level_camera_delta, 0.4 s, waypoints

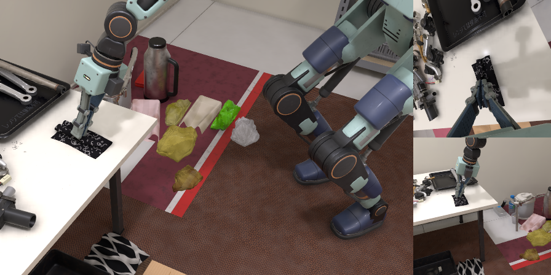R -237 718 845, -35 92 -15, 47 32 82, 2. Camera 1205, 5 65 76, 100 -8 0

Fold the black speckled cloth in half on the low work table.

R499503498499500500498
